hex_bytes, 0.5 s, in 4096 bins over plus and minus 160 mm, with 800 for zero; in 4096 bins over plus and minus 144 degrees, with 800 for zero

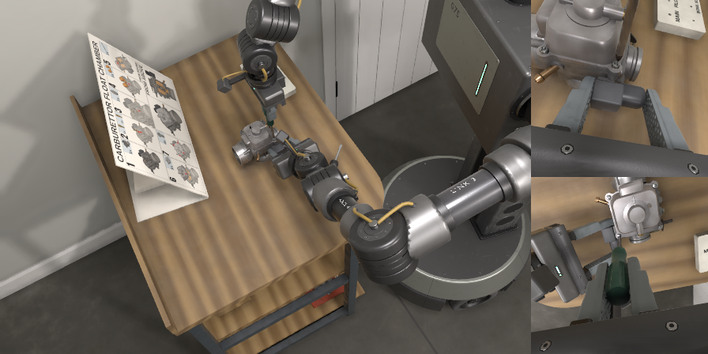R -115 1012 751, 0 100 0, -46 0 89, 18. L -97 1156 741, -40 58 71, 87 0 49, 50. Base. Camera 1989, -10 86 49, 99 12 0

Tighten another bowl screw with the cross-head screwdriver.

8068087F67FF802495ECF800800800800800800A0B800800800
